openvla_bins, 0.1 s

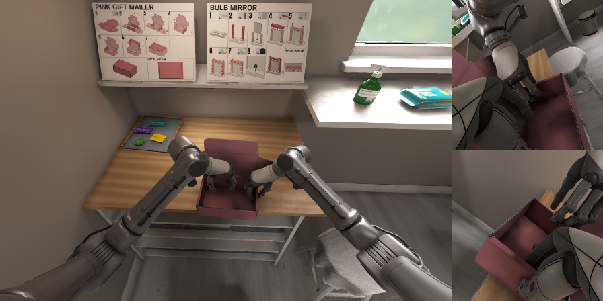R 126 177 786, 0 71 70, -100 -1 2, 6, tips 18 45 134, 25 68 135, 6 67 134, -11 66 131. L -15 138 735, 1 70 71, -96 19 -18, 43, tips 14 -21 134, 25 -81 136, 6 -80 135, -11 -81 132. Base. Head 2 45. Camera 1492, 0 -71 -71

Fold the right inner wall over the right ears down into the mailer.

128 128 128 128 128 128 0 127 128 128 128 128 128 128 128 128 128 128 128 128 128 128 127 127 129 106 128 128 128 128 128 128 128 128 128 128 128 128 128 128 128 128 128
